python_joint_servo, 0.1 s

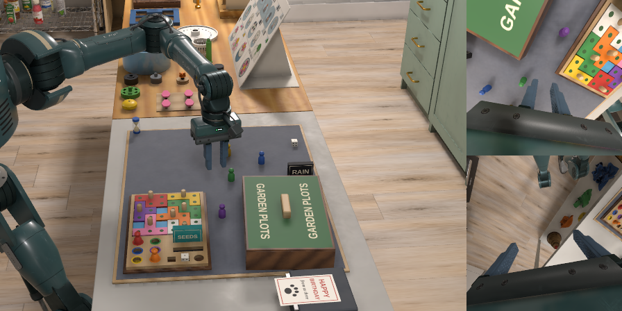R joints 129 50 -101 114 -60 97 -116, 368 -194 283, 0 0 -100, 0 100 0, 110. L joints 101 81 -104 103 -89 88 -8, 399 436 92, -2 1 -100, -51 -86 1, 26. Torso joints 317. Base. Camera 1337 -640 993, -54 66 -53, 77 64 0
right.servo_j([2.244, 0.864, -1.764, 1.984, -1.046, 1.696, -2.031])
right.gripper.move(0.110)
left.servo_j([1.759, 1.405, -1.818, 1.806, -1.554, 1.529, -0.145])
left.gripper.move(0.026)
torso.move(0.317)
base.move(0.000, 0.000, 0.000)

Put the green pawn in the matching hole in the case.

left.servo_j([1.730, 1.463, -1.808, 1.703, -1.569, 1.496, -0.302])
